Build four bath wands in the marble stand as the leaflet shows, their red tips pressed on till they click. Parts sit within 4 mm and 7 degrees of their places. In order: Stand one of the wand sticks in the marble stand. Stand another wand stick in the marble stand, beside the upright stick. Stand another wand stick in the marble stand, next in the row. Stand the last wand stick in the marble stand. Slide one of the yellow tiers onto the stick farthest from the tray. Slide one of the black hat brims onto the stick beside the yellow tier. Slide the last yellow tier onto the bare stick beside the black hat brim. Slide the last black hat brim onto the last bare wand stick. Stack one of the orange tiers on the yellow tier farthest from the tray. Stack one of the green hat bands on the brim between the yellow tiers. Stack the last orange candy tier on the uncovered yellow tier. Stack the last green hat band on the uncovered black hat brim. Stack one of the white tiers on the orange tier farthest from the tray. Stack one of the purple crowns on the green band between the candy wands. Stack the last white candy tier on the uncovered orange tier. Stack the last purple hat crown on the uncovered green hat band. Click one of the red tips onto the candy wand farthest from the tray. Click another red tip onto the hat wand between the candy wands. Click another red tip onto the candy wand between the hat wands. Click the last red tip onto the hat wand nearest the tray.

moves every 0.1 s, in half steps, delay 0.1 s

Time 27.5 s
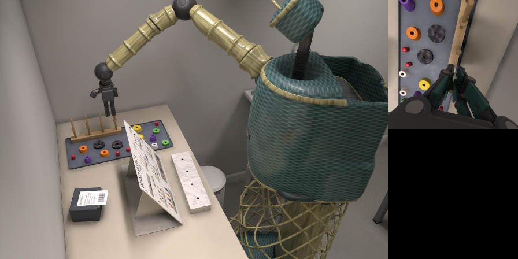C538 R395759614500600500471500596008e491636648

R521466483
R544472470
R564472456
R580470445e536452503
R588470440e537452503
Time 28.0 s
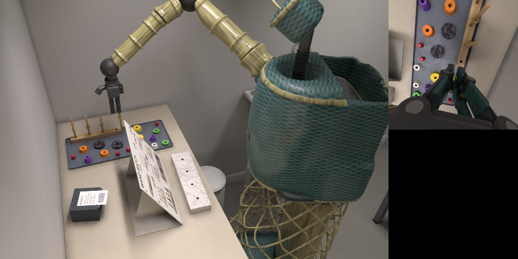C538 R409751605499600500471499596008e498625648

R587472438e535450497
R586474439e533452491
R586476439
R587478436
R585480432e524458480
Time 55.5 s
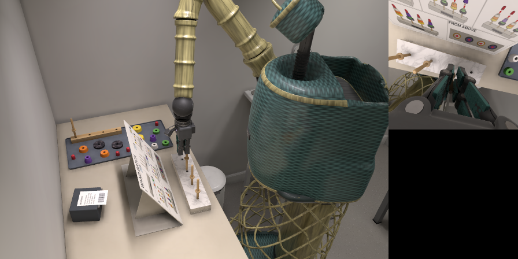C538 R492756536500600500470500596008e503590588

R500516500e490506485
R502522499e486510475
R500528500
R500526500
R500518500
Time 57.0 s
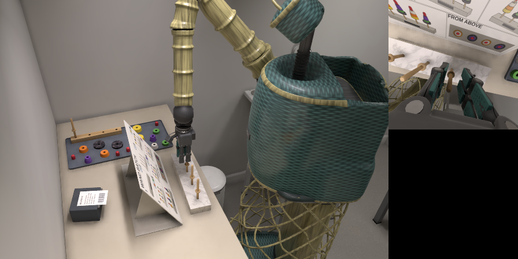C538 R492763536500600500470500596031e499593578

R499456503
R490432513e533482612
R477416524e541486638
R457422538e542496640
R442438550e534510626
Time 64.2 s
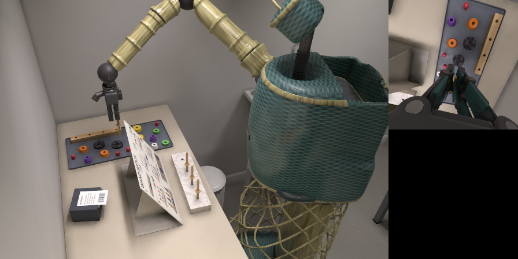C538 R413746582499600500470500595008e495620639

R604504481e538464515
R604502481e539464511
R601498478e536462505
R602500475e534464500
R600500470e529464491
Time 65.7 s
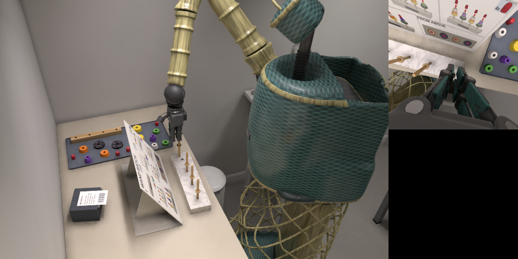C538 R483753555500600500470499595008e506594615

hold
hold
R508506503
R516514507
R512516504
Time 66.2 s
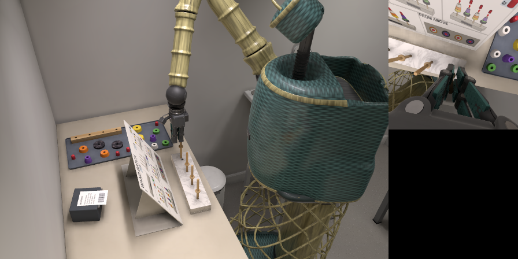C538 R485755556500600500470500595008e506594613

R505518502
R501526502e480510482
R500530500
R499528498
R499524498
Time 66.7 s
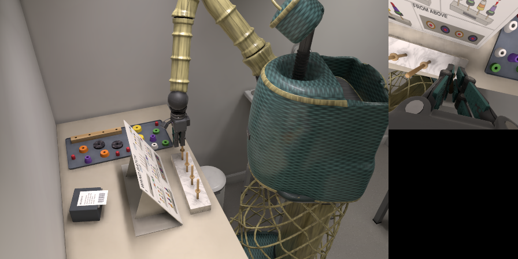C538 R485762556500600500470500595008e500596607

R502512499
hold
hold
R500500500
R499500498500500500523
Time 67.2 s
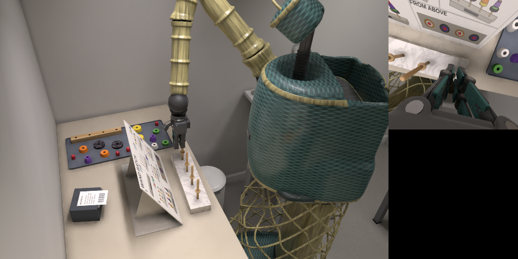C538 R486764556500600500470500595008e499597605

hold
hold
hold
R500498500
R497482499
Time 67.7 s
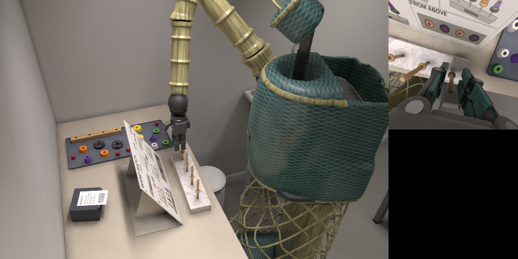C538 R485764556500600500470500595031e499597605

R493464498
R472450505e531496569
R447450512e527508586
R428472535e514524585
R419498557500500500533e502536577
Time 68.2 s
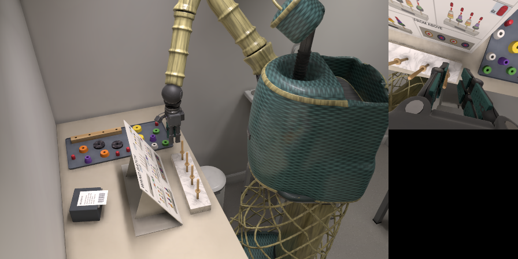C538 R475753560500600500470500595031e506598623

R420518570e495544569
R427530576e491546559
R429536577e490546551
R429540577e485548544
R429546571e480550538
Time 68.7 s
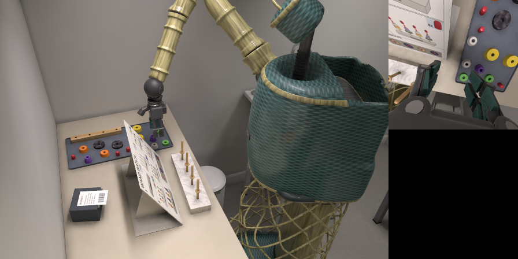C538 R454761580500600499470501595064e503611640

R431552566e475554529
R432558563e471558524
R433560560e469560521
R441558553e471556514
R450554543e477548511
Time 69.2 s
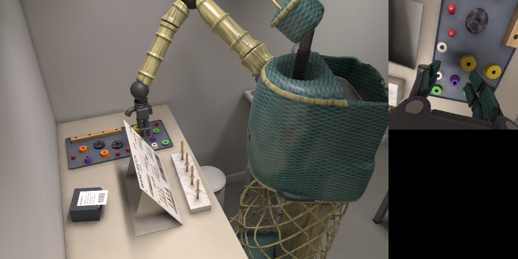C538 R436776597501600500470501595064e496628648

R465540531
R479524519
R490508508
R500502500
hold
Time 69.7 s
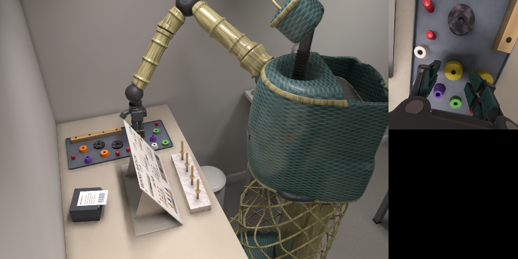C538 R431782602500600500470500595064e493633649

hold
R500512500
R500526500
R500534500
R500534500
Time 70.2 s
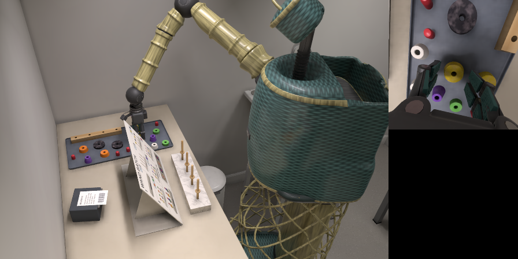C538 R431787602500600500470500595064e491636647

R500526500
R499514498
R502506499e499508503
R502502499
hold
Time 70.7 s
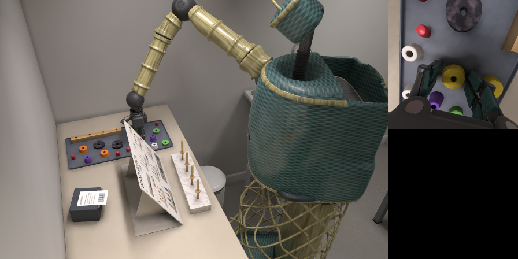C538 R431792602500600500470500595064e489638647

R499498498500500500472
hold
hold
R502500499
hold
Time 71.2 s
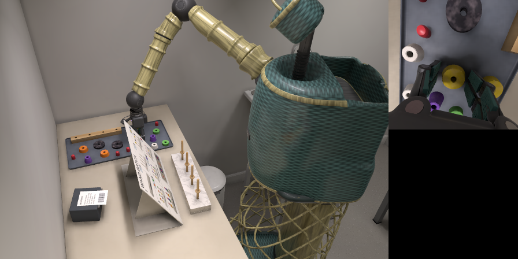C538 R431792602500600500470500595048e489638647

hold
hold
hold
R502482499
R503466497
R513454489
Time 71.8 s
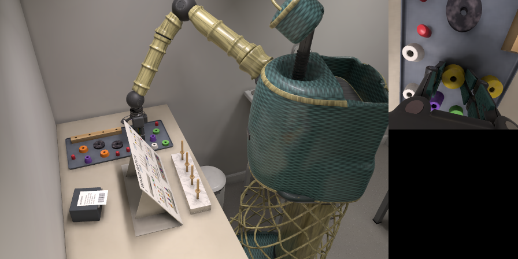C538 R431789602500600500470500595046e491636647

R527448475e522462500
R542438460e528448494
R556430450e531438486
R563428441e531436481
R563432437e529440476
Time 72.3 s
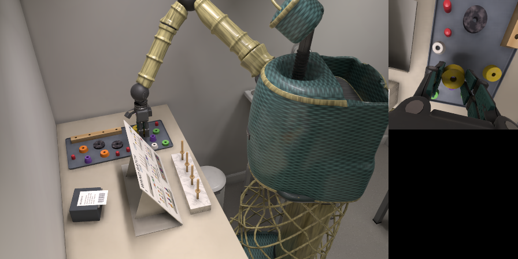C538 R442773592499600500470500595046e499620644

R562442433e524444469
R562450427e517448461
R560458418e506454450
R559468410e498460441
R558480407e489466429
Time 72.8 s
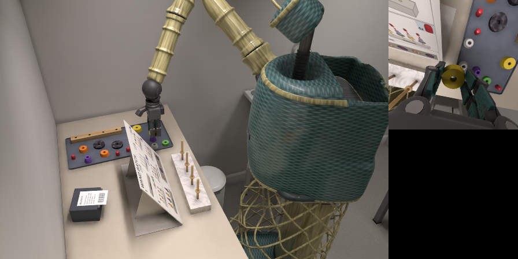C538 R459759572499600500470499595046e502606631

R555488404e486470420
R552490402e484474416
R551490401e485476413
R549486401e490478414
R549486401e494480414
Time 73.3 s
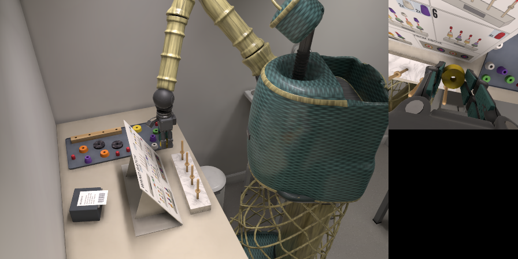C538 R473755546499600501470499595046e499597606

R547484400e497482415
R549484399e499484415
R549486401e501488416
R551488401e504490417
R551492401e506494416
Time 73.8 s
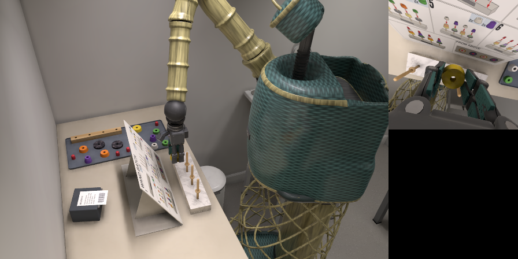C538 R487751519499600501470499595046e500592580

R550494403e507496414
R547500411e507500420
R543504423e507502429
R530506445
R519504467
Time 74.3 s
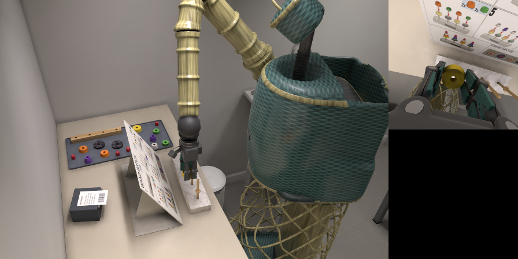C538 R500751496499600501470499595046e503591559

R509502486
hold
R499500498
hold
R500500500
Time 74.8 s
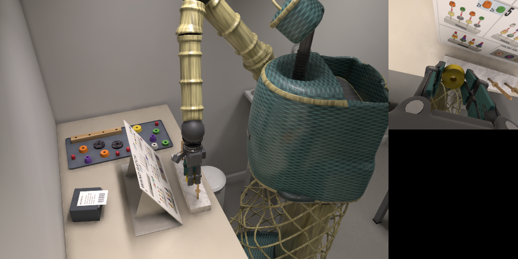C538 R502752493500600500470500595046e503592557

hold
hold
R501498502
hold
hold
hold
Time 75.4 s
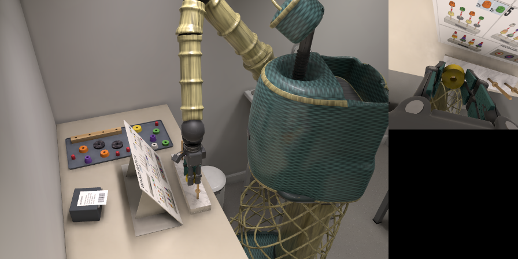C538 R502751494500600500470500595046e503592557

Re489508511
Re473518525
Re464526535
R500502500e462530541
Re461534543
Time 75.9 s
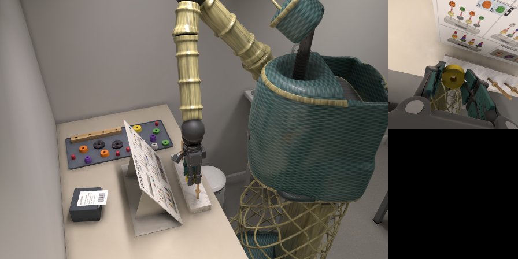C538 R502752494500600500470500595046e496597564

Re461536543
R508500503e471526531
R519502510e492506512
R527506515
R528506517
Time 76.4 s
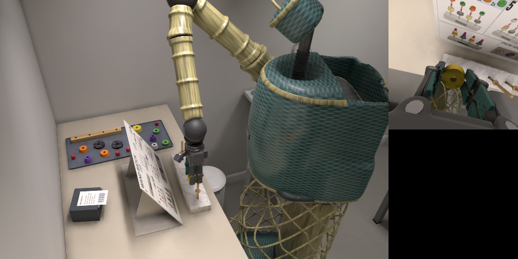C538 R505752496500600500470500595046e491601570

R522508513
R508512505
R501518502
R500520500
R502530499e489516477
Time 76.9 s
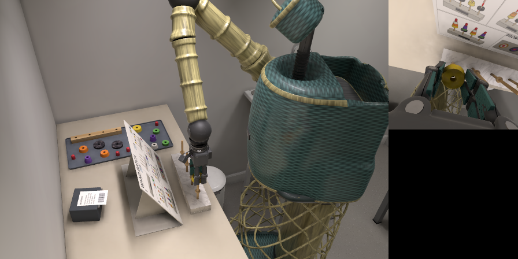C538 R508756497500600500470500595046e492601566

R502546499
R499556498
R499556498
R502544499e484528465
R500528500e477528492
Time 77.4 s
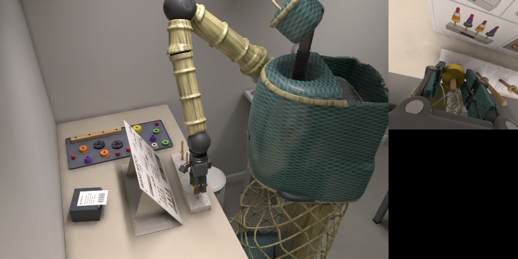C538 R508770497500600500470500595046e487608554

R499516503e484520502
hold
R502500499
hold
hold
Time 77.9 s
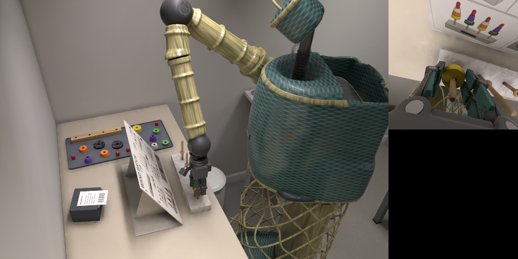C538 R508772497500600500470500595046e486611554

hold
R500502500499500498518
hold
hold
hold
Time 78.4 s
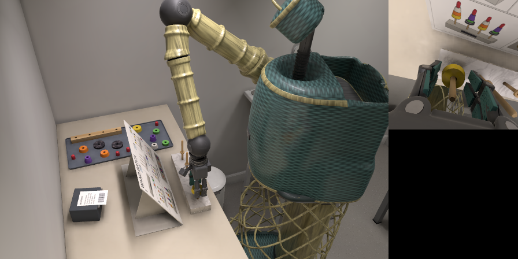C538 R508772497500600500470500595064e485611555

R500486500
R500464500
R501436504e520464550
R501412508e525454580
R490410523e525460602
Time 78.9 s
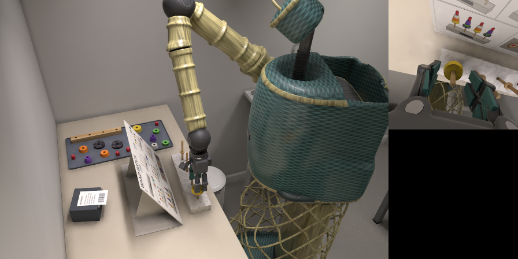C538 R508759498500600500470500595064e489603566

R476426548500500500500e520474617
R459452570e514488623
R445476584e509504621
R438492589e506512616
R436498589e511518610
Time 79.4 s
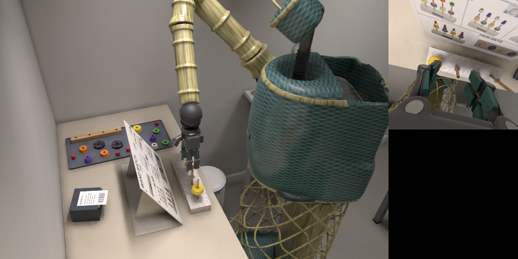C538 R496747517500600499470501595064e493601599

R436502589e513520604
R435506592e514524597
R435510592503500501505e517524592
R434512590e519528587
R436512589e522528584
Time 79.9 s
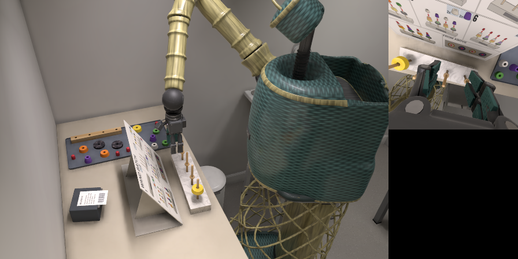C538 R478749541501600499470501595070e497608627

R437512591e525528580
R439512592e525528576
R439514592e526530572
R439516592e525532565
R439518592e523534560
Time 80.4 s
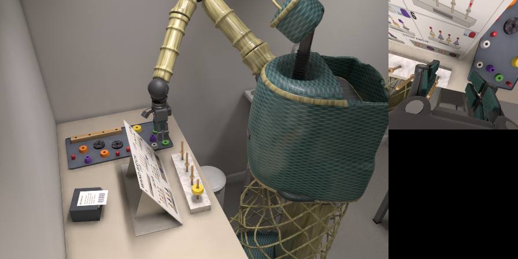C538 R462752567501600499470501595069e505618649

R435524587e514534548
R428530580e500538534
R420538564e486538518
R410546546e467542498
R406550528e452546482
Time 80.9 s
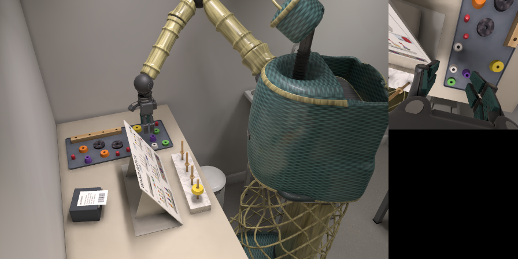C538 R441761586501600499470501595069e503629657

R403552516e444546472
R403556510e442550467
R403558506e441556465
R409554503e446554465
R418548504e453550467
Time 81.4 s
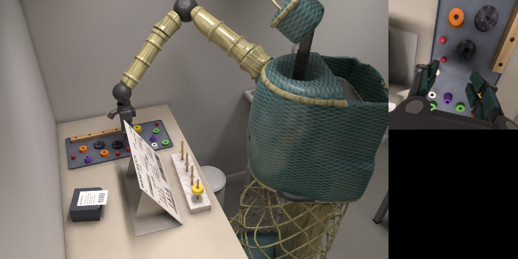C538 R415776589501600500470501595069e488644649

R435538499e463542471
R457526500
R476512499
hold
R497500499
